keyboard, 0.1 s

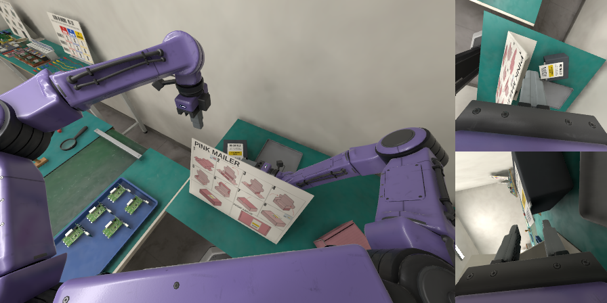R 75 645 377, -80 26 54, 21 97 -15, 40. L -94 379 374, 0 100 0, 37 0 93, 0. Base. Head -6 55. Camera 1531, 0 82 57, 100 0 0

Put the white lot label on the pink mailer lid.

R> a7 f1 w3
